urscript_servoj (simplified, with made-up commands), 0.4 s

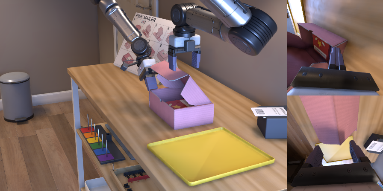R joints 46 23 -95 124 44 -94 10, 254 -27 228, 0 0 -100, 100 1 0, 76. L joints 19 56 -84 104 74 -20 30, 225 195 82, 0 -65 -76, 0 76 -65, 0. Torso joints 673. Base. Camera -397 -1339 645, 34 88 -34, 93 -36 -1
right: servoj([0.7981, 0.4008, -1.6642, 2.1557, 0.7614, -1.6466, 0.1779])
right: rq_move(49)
left: servoj([0.3242, 0.9787, -1.4692, 1.8196, 1.2901, -0.3575, 0.5295])
left: rq_move(255)
set_torso([0.673])
set_base([0.000, 0.000, 0.0000])

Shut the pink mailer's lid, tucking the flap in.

right: servoj([0.7669, 0.1769, -1.6626, 1.9566, 0.7501, -1.6626, 0.1980])
left: servoj([0.3211, 0.9710, -1.4672, 1.8127, 1.2735, -0.3620, 0.5459])
set_base([0.000, 0.000, 0.0001])
